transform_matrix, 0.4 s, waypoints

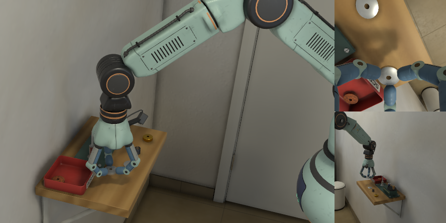R 500 302 47, 0 0 -100, -54 84 0, 25, tips 0 -23 133, 17 10 132, -17 9 133. Camera 141 1182 780, 22 -83 -51, -95 -31 9
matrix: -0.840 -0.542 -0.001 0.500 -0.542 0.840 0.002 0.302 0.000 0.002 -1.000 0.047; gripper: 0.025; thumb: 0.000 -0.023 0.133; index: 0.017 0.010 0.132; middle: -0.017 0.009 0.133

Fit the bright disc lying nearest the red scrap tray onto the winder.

matrix: -0.840 -0.543 -0.003 0.544 -0.543 0.840 0.001 0.261 0.001 0.003 -1.000 0.115; gripper: 0.010; thumb: 0.000 -0.015 0.128; index: 0.007 0.004 0.125; middle: -0.006 0.003 0.126
